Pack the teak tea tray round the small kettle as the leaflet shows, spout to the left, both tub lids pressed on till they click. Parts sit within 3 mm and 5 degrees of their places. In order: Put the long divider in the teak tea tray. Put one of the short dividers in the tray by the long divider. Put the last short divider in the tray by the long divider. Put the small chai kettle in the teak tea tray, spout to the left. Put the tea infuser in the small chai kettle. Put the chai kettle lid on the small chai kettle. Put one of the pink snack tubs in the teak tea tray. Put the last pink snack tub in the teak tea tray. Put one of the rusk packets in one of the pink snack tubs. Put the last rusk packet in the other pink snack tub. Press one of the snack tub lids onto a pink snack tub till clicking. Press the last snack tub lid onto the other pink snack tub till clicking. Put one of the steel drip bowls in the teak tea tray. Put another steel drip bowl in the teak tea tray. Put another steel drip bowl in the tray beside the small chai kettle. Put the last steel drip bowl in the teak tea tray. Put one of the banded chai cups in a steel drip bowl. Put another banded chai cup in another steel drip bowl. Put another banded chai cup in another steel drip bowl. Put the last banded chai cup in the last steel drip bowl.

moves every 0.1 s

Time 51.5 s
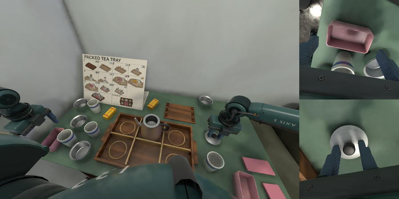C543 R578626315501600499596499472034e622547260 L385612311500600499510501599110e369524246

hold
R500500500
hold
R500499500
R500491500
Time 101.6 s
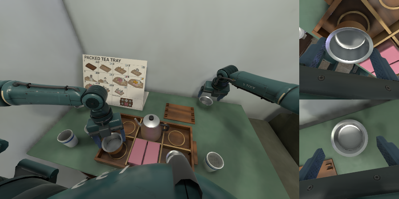C543 R589614372510594532596499472099e601547283 L462611300505598480596501529083e385542298

L507510501500501499500
hold
hold
hold
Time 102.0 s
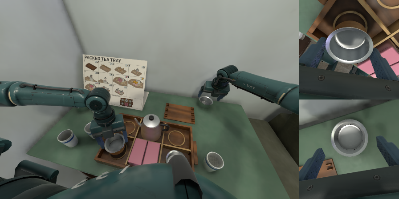C543 R589613372510594532596499472099e602547283 L463613300506598480596500528083e387543300

L500509500
R500502501500500500496 L500517500500501500500
R502512507 L499519500
R504522513 L500515500
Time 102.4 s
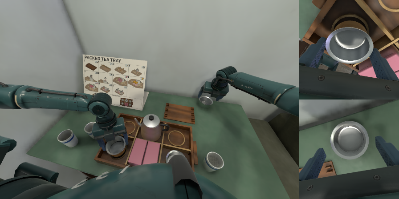C543 R590617374510594532596499472095e600548284 L463619300505598480596500527083e388545301

R503525510 L500512500
R501521504 L500508500
R500512501
R500504500501500500483 L500501500500500500510
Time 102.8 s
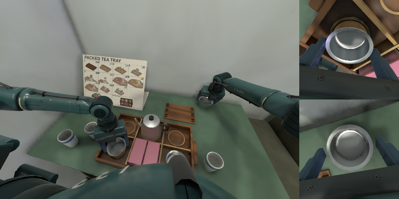C543 R590624376510594532596499472095e595553286 L463622300505598480596500527083e388546301

R500500500 L500501500500500500509
hold
hold
hold
hold
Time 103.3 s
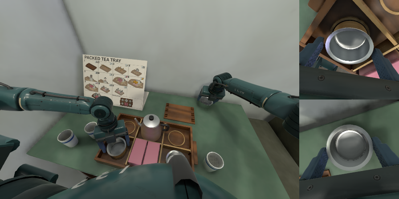C543 R590624376510594533596499472082e596553286 L463622300505598480596500527092e388546301

R500498500 L500498500
R500491500 L500491500
R498482498500499500500 L497483503501498500500
R488474488500495500500 L484478516502487501500
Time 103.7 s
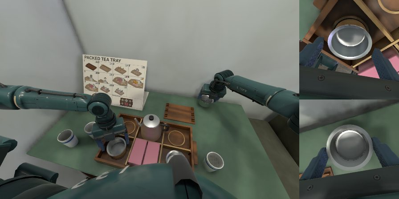C543 R589619375510594533596499473082e597551286 L462617301506598481595500530092e387545300

R475471474500489500500 L469477531502474501507
R465475461500485500500 L459479541503465502500
R458484454499482500500 L455484545503462502500
R456490452499481500500 L453491546503461503500
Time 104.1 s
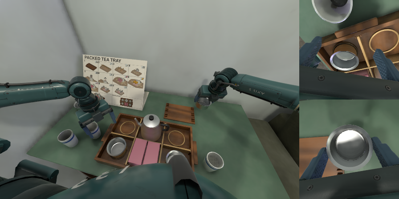C543 R574610359503594534600499495082e609545278 L445609318511599489569500572099e377541287

R455490452499480501500e516490485 L452495547502461503500
R455490451499480501500e513489487 L452498548502461504500
R454490450499480500500 L452500548502461504500e497498496
R454491451499480500500 L451501547501460504500e501497502
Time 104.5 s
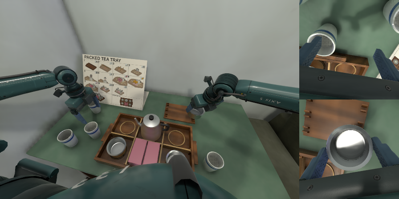C543 R556605339493594534597499523082e614540272 L425609338509600497520501598099e374541281

R455492451499480500500 L451501546501460505500e503497508
R456493452499481500500 L452502546500461505500e507499516
R459494455500482501500 L452504546500461505500e511500520
R467495464500486501500 L454508544499462504500e514501525
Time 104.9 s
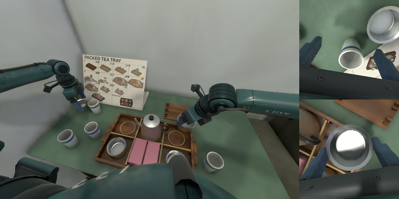C543 R539603320484594530588500547082e615538272 L404610357503600501463501593099e377540286

R477497475499490500500 L458511541499465504500e518503529
R488499488499495500500 L467511532499473503500e517503526
R496500496 L477508522499481502500
L489504512500490501500
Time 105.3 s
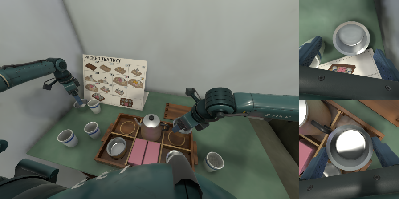C543 R534602315482594529585500553082e613538273 L392613369500600499433501574099e383541296

hold
hold
hold
R500518500500499500500 L500500500
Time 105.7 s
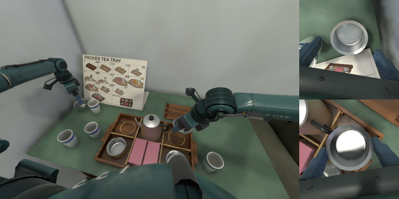C543 R534602315482594529585500553082e613538273 L392614369500600499432500573099e384542297

R500535500
R500540500
R499532500 L500502500500500500496
R497522501 L500513500
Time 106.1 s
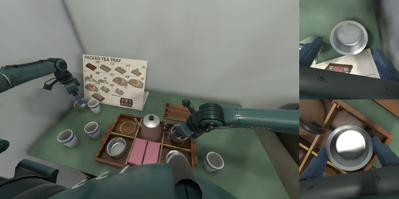C543 R534617315482594528584500554082e612546274 L391614369500600500432500573095e384542297

R494514501 L501524499
R495509501 L501526499
R498508500 L500521500
R500505500 L500511500
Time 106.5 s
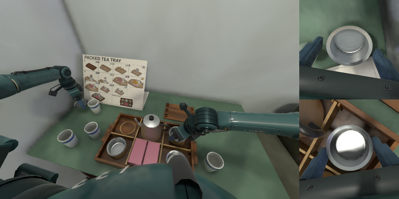C543 R533621315482594528585500553082e611550275 L392623369500600499432500573095e385545298

R500502500500500500510 L500504500500500500483
L500500500
hold
hold
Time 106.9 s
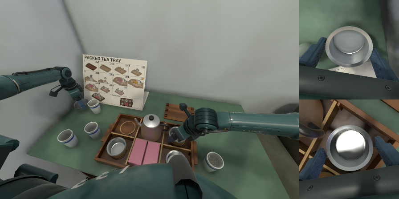C543 R532622315482594528585500553092e610550275 L392624369500600499432500573083e386545298

R500498500 L500498500
R500491500 L500491500
R503483497 L501480500
R515478484496501497500 L504463498
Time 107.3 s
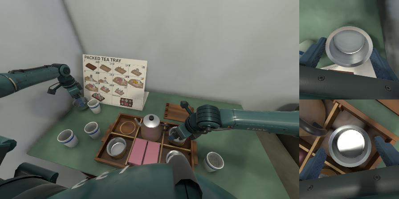C543 R534617314482594528585500553092e611548275 L392619369500600499432500573083e385544297

R530477469491502494485 L509449495
R540479458488502493500e524477473 L516444491
R543483454487503493500 L524448487e494484490
R542486454487503492500 L537467481499499500500
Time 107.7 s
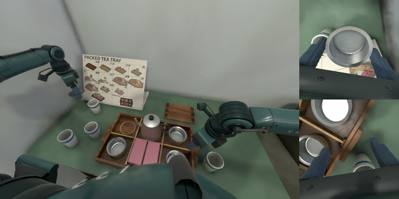C543 R549608298492599513587500550077e620540264 L400597365500600500432500573083e381538293

R540487456487502493500 L549486476
R532490465489502494500 L555500473499499500500
R522493476493502496500 L556503472
R511496488496501498500 L556507471500498500500
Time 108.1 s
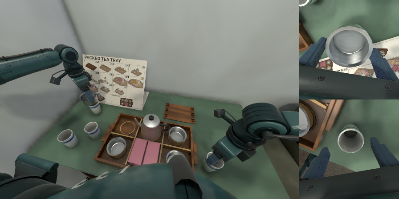C543 R561605285500600501588500548077e627537252 L422596354499600499431500572083e380537292

R504499496498500499500 L556509472e507497509
L555512473499499499500
L555513473499499499500
L555515472
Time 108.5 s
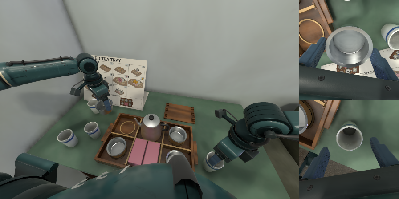C543 R561604284500600500588500548077e627536251 L442600343499600499429500571083e384537297

L554515473500499499500
L550518475
L545521478500499500500
L531522484500499500500e520505518
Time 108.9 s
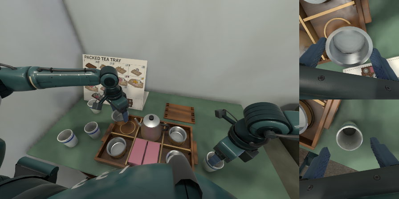C543 R561604284500600500588500548077e627536251 L465609332499600499428499570083e394539307

L518520491
L507512496
hold
hold
hold
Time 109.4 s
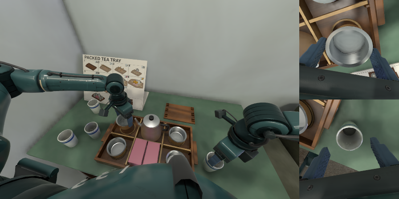C543 R561605284500600500588500548077e627536251 L468613330499600500428500569083e398541310

hold
hold
L499500501
hold
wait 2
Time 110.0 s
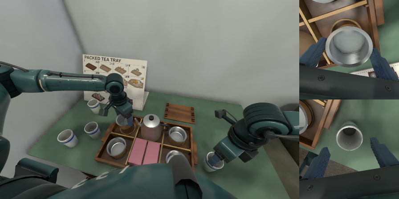C543 R561605284500600500588500548077e627536251 L468613331499600500428500569083e398541310

L500509500
R500502500500500500494 L501518500
R500514500 L504518499
R500527501 L506513499500501500500
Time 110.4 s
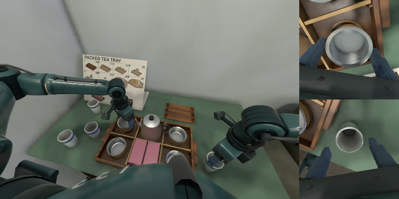C543 R561607284500600500588500548071e627538252 L468619330499600499428500569083e399543311

R500529501 L505510499
R500524500 L501509499
R500513500 L500505500
hold
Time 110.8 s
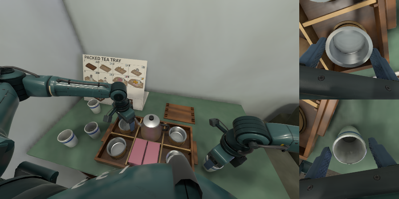C543 R561616285500600500588500548071e626542253 L469622330499600499429500570083e400545311

hold
R500500500500500500483 L500500500500500500510
L500500500500500500509
hold
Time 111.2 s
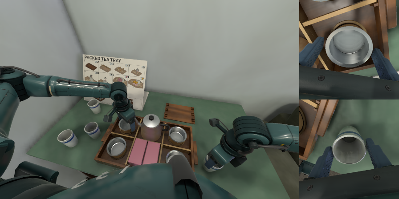C543 R561616285500600500588500548059e626542253 L469622330499600500429500570092e400545311

hold
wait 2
R500499500 L500498500
R500491500e500493500 L500491500
R498481500e501488500 L497483501
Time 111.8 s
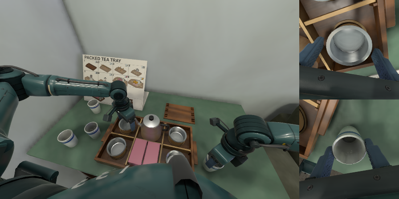C543 R561614284500600499588500548058e626542253 L469620330500600499429500570092e400545311

R490466500 L482479510
R479457500500499500500 L466481520500501500485
R463460501500498500500 L454484527
R451471501500497500500e469481547 L451488529500501500500
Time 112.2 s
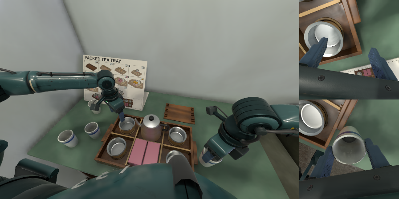C543 R550599285500600500587500550058e623535260 L455613339500600500429500571077e392541305

R445480502500497500500e458484553 L450490530500501500500
R445486502500498500500e455487549 L450490530500502500500
R452503501500498500500 L449490529
R464520501 L450491529500501501500
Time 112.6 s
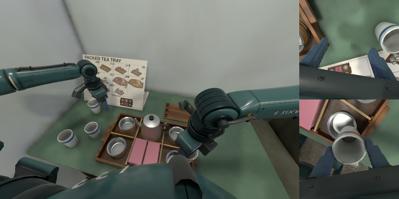C543 R530597286501600500585499553058e605530280 L434608351500600499431501572077e385540297

R480528501500499501500 L453491528500501501500e496495493
R493524501 L458492526
R499514500 L467494520500501500500
L477497513
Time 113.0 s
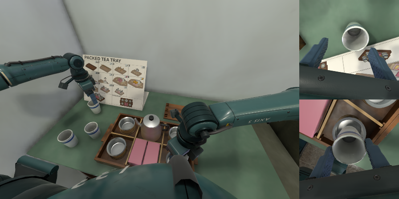C543 R526605286500600500585500553058e599535285 L418605361500600499432501573077e383539296

L488498507
L496499502
hold
hold
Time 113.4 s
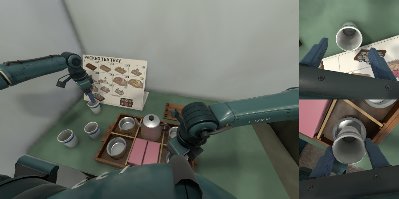C543 R526605286500600500585500553058e600535285 L416605362500600499432501573077e383539296

hold
hold
hold
L500501499
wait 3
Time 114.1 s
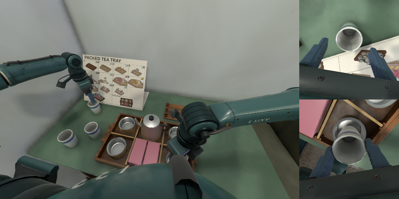C543 R526605286500600500585500553058e600535285 L416605362500600499432501573077e383539296

R500508500
R500517500500499500500 L500502500500500500494
R500519500 L500514500
R500515500 L500526500
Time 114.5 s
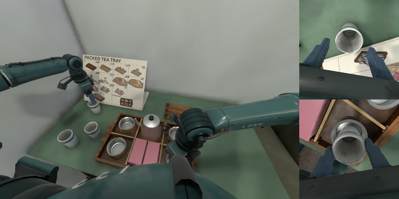C543 R526611286500600500584500554058e599539285 L416609362500600499432501573071e383539296

R500511500 L500530500
R500508500 L500524501
L500513501
R500501500500500500510 L500504500501500500483
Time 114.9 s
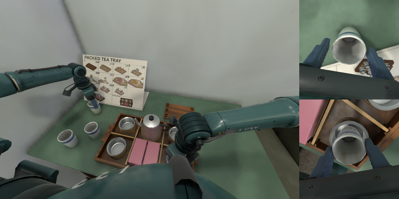C543 R526614286500600500584500554058e599541285 L416617362500600499432501573071e384542297

hold
hold
hold
R500499500 L500499500
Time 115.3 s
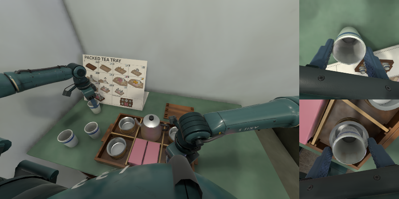C543 R526614286500600500584500554068e599541285 L416617362500600499432500573058e384542297

R500490499 L500492500
R504481499 L503482498
R521477500 L519474489
R542479500500500500522e540484466 L536470479e498489499
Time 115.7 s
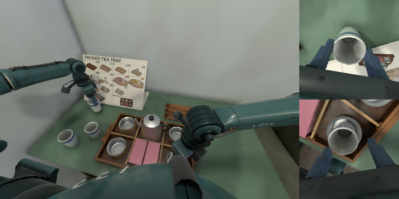C543 R532606286500600500584500554068e603537283 L421610359500600500432500573058e384541295

R556485499e550485452 L549473471499499501500
R561490498 L554477468499498500500
R562492498 L556481467
R562492498 L556482467500498499500
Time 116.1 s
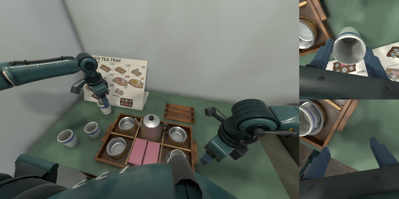C543 R557602285500600500584500554080e623533260 L443600346499600500430500572058e385537298

R562492499 L557481467500498500500
R562492499 L555484468499498500500
R560493499 L550499471e525493523
R555493499 L541515476500499499500e523500520
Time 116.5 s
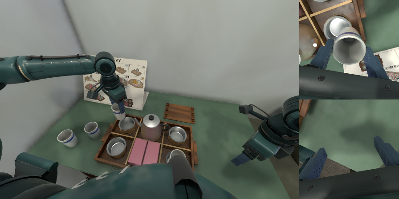C543 R579599285500600500584500554090e632535233 L463596334499600499429500570058e394534306

R542495499 L525525485500499499500e515507513
R529496499 L511526493
R515498500 L502517499
hold
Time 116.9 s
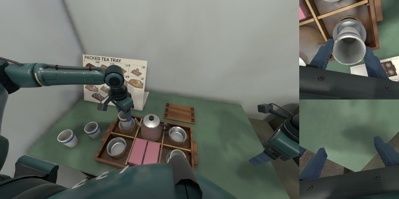C543 R592597284500600500584500554090e633537222 L469605330500600499428500569058e398538310

L500500501
R499501500500500500500
L500500500
L500501500
L500508500
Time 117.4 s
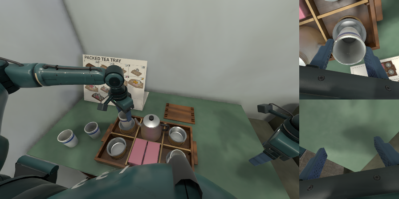C543 R592597284500600500584500554090e633537222 L469605330500600499428500569058e398538310

L500516500
L500519500
L500516499
L500511499500501500500
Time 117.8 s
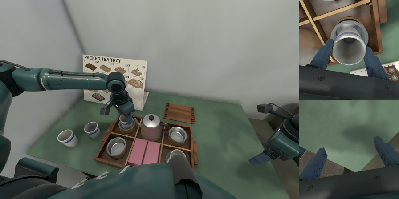C543 R592597284500600500584500554090e633537222 L469612330500600499428500569058e399541311

L500507500
L500504501
L500501500500500500511
hold
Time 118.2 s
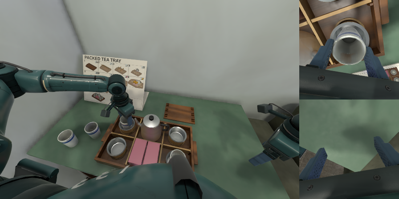C543 R592597284500600500584500554090e633537222 L469614330500600499429500570059e399542311

hold
hold
L500498500
L500489500
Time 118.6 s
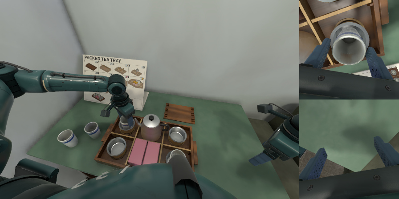C543 R592597284500600500584500554090e633537222 L469614330500600499429500570069e399542311

L497479500
L481476496498500502500
L462480491496501504509
L448489489494502506500e470492472
